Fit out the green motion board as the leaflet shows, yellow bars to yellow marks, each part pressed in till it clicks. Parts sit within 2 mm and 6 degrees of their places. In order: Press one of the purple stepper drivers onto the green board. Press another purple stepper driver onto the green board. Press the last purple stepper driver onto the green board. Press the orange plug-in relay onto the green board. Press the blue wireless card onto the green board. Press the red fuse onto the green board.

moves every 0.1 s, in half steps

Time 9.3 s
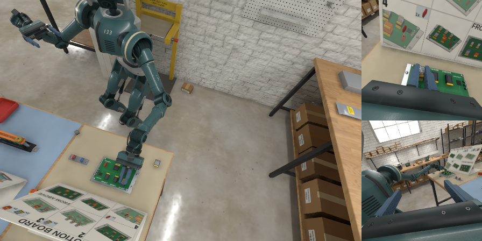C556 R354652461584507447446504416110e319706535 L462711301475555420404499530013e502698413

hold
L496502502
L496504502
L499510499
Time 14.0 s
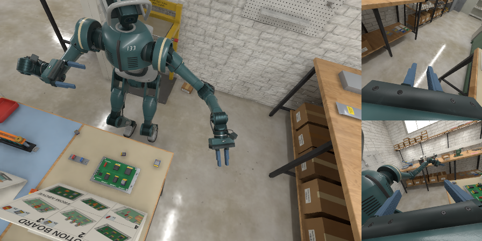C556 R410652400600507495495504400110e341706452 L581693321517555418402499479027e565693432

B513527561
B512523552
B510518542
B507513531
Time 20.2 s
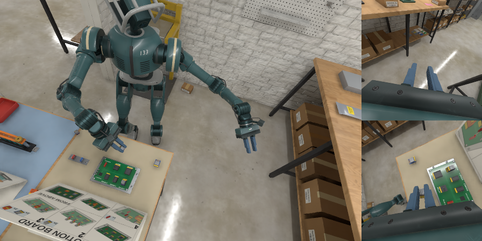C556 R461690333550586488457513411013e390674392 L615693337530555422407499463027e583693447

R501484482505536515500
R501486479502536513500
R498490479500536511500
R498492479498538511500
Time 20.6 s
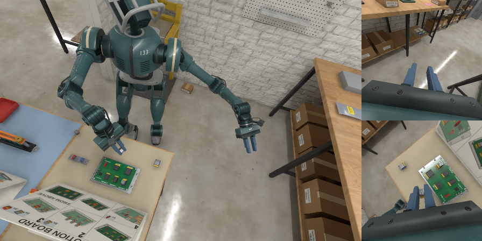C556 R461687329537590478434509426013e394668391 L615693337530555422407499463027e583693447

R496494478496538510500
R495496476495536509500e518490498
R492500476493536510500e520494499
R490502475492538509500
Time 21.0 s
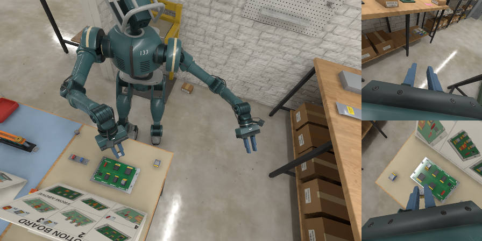C556 R459687324522592467415501447013e398666390 L615693337530555422407499463027e583693447

R492504473489538506500
R492508473486536503500
R492510473485534502500
R492512473483534501500
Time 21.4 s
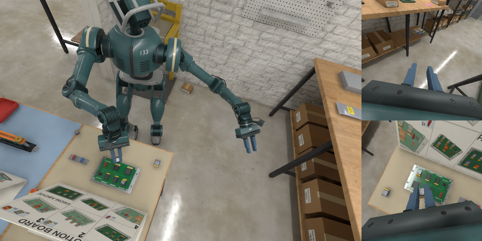C556 R458689318509588454404495472013e401666390 L615693337530555422407499463027e583692447

R490514472482534499500
R489516474482534499500
R489518474480532498500
R490520472476532497500e504510501
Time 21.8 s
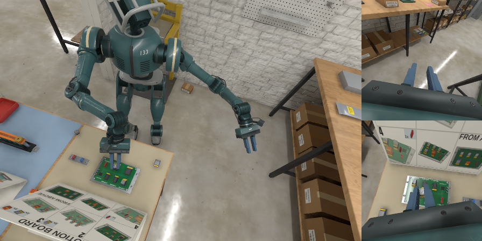C556 R455693312496581442400493498013e402668390 L615693337530555422407499463027e583692447

R490522472476530497500e500498500
R489522474476530497500e501488499
R488522475477528495500e504488498
R489526476480526495500e510492501
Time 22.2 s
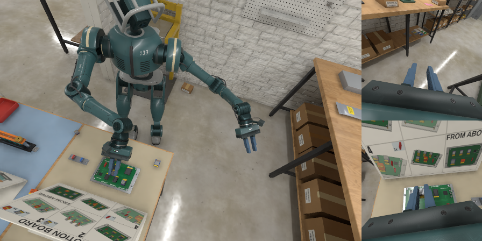C556 R453698306483570431402497521013e403667390 L615693337530555422407499463027e583693447

R492530482484520496500e513496501
R495534490491512498500e507496501
R496528496496506499500e503496500
R499514499e504494498
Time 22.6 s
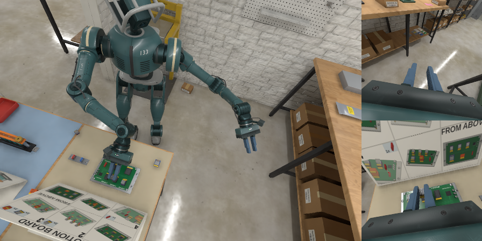C556 R452705304478566428404500529013e405666390 L615693337530555422407499463027e583692447

R500506500e501494499
hold
hold
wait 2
R501508501501500499500
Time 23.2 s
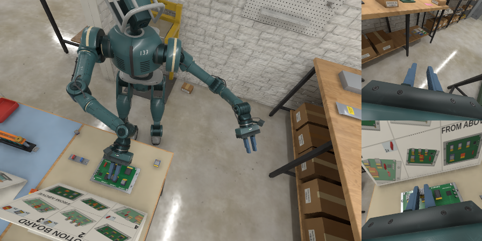C556 R452705304478566429404500529013e405665390 L615693337530555422407499463027e583693447

R504518501
R504522501503498500500
R501520501
R500516500
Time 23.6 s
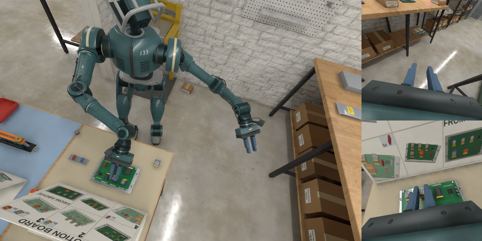C556 R453709305479568429404500528013e406667390 L615693337530555422407499463027e583693447

R499512499
R497506500
R496502502
R496500499
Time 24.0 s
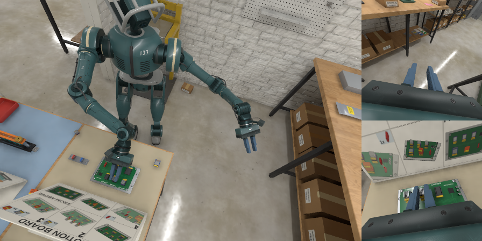C556 R453710305480568429404500528013e405667390 L615693337530555422407499463027e583693447

R498502496
R500502497
R504502501
R506502503
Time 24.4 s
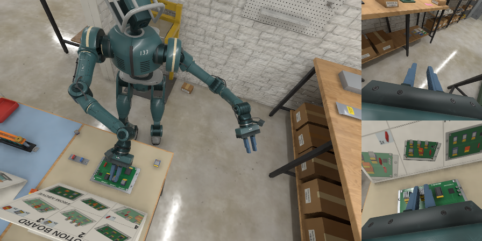C556 R453711304479568429404500528013e406668390 L615693337530555422407499463027e583693447

R504500504
R502500504
R500500506
R497500503
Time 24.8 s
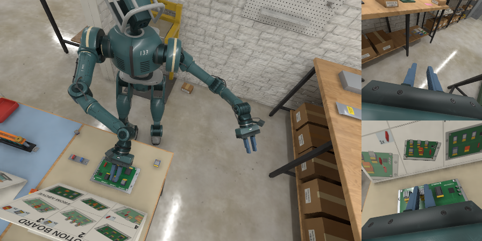C556 R453711305479567429404500529013e406668390 L615693337530555422407499463027e583693447

R496502502
R499508501
R501514501
R500522503
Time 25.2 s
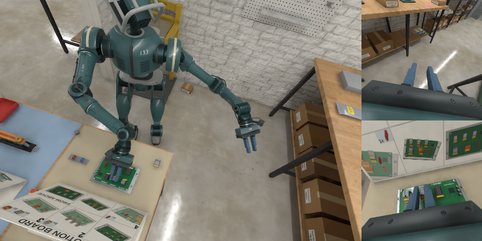C556 R453711305479567429404500528013e406668390 L615693337530555422407499463027e583693447

R502530504
R499532504
R499528504
R500516503
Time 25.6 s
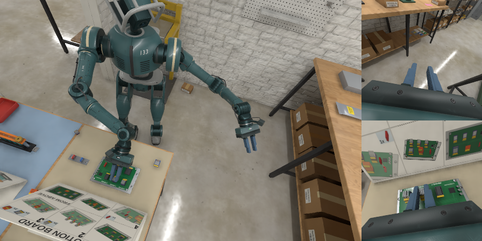C556 R453712304479566428404501528013e406669391 L615693338530555422407499463027e583693447

R501504501
R501496501
R501492501
R501490501
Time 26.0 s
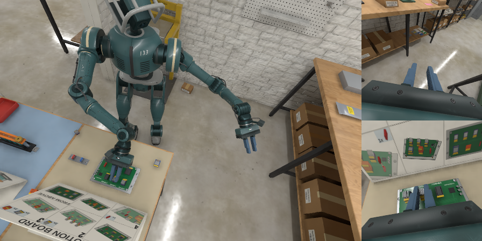C556 R453712304479568430404500528013e406668390 L615693337530555422407499463027e583693447

hold
hold
R501492501497500500514
R501494501
hold
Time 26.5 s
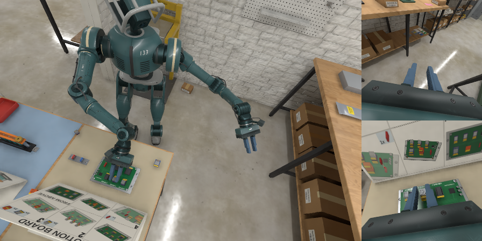C556 R453710304480567429404501528023e406668390 L615693337530555422407499463027e583692447

hold
hold
hold
hold
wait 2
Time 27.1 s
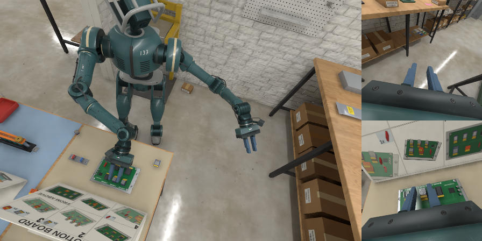C556 R453711304479567429404501528027e406668390 L615693337530555422407499463027e583693447

R496476502500498500515
R487452505500494500500
R465450514500484500500
R446470524499472501500
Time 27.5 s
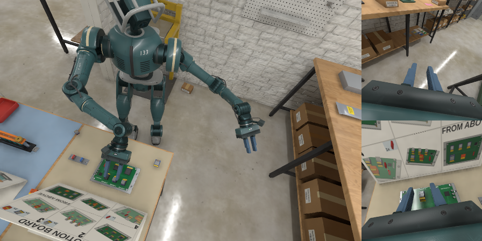C556 R450703306484567428403501523042e398664390 L616693337530555422407499463027e583693447

R432488530497466500500
R429500533497464500500
R429506538497462500500
R430508544497462500500
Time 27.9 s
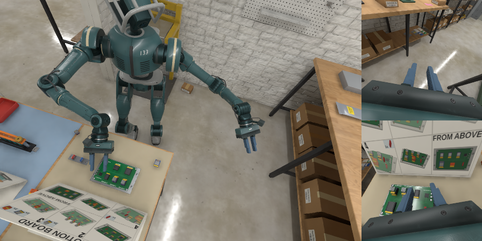C556 R435701313503564424400501497042e371665396 L615693337530555422407499463027e583693447

R430508553497462500500
R430506561499464499500
R429506571499464499500
R430506577499466499500
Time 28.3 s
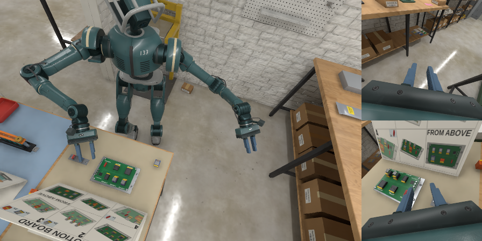C556 R420702326524562425405500470042e347665412 L615693337530555422407499463027e583693447

R433506582499468499500
R437504583499468499500e427480604
R440504586499470499500e437478607
R440504589499472499500e448482610
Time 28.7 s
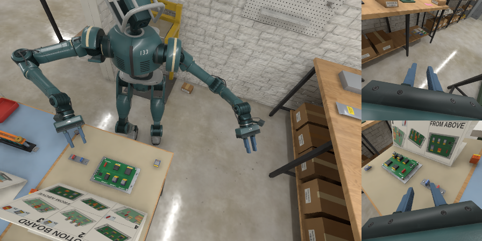C556 R406702343540560431414500449042e331662434 L615693337530555422407499463027e583692447

R440506589499472499500e458484611
R440506586499472499500
R447506579499474499500
R453508569499478499500
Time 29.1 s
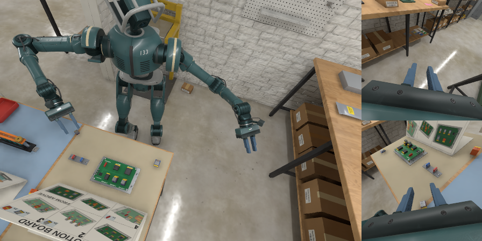C556 R394703362554559440426500433042e325659457 L615693337530555422407499463027e583693447

R468512547499486499500
R481518526501492499500
R493514510
R497508503500498500500
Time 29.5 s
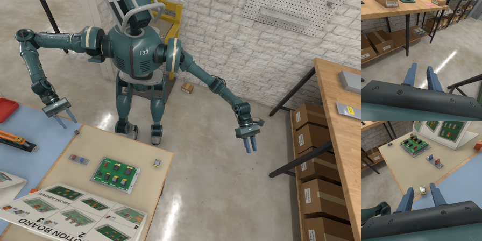C556 R390705369559558443431500428042e324658465 L615693337530555422407499463027e583693447

hold
hold
hold
R510516493500498500490
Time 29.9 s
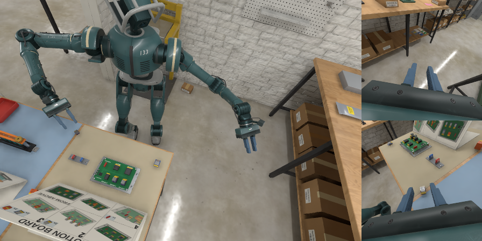C556 R390706369559558443431500428042e324658465 L615693337530555422407499463027e583692447

R518532487500496500500
R519540485503496500500
R515538489
R511530494
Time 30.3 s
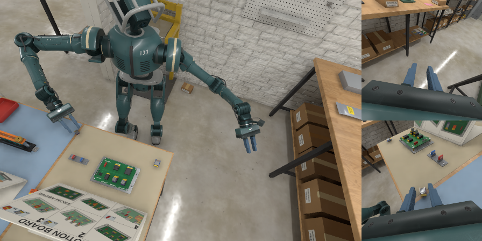C556 R393713366560558446433501426032e324660459 L615693337530555422407499463027e583692447

R507520495
R503512497
hold
hold
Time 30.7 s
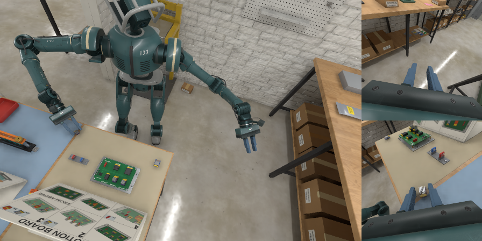C556 R394716365560558445433501426032e325661457 L615693337530555422407499463027e583692447

R500500500
hold
hold
R501498499
R501496499
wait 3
R500500500500500500468
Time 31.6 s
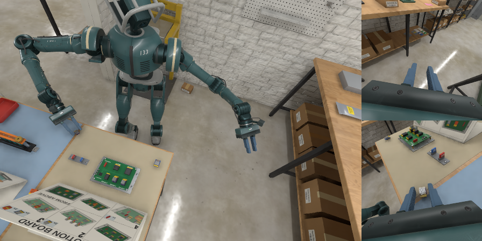C556 R394716365560558445433501426032e325661457 L615693337530555422407499463027e583692447

hold
hold
hold
hold
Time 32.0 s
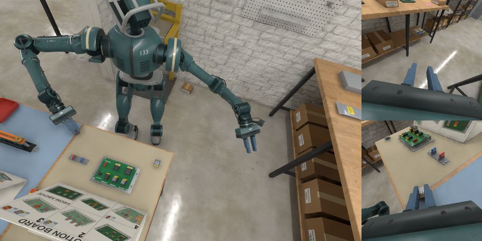C556 R394716365560558445433501426013e325661457 L615693337530555422407499463027e583692447

hold
R501486499
R503460497
R509444487506502503500
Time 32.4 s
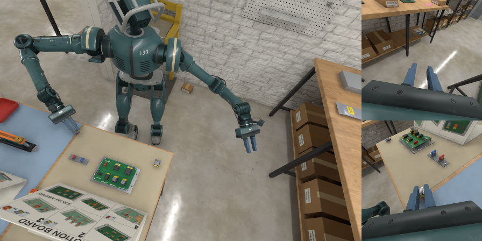C556 R395712365560558445433500426013e325660457 L615693337530555422407499463027e583692447

R524444471517508505500
R538460456526512507500
R542482449529516510500
R543496444527518512500e534484398
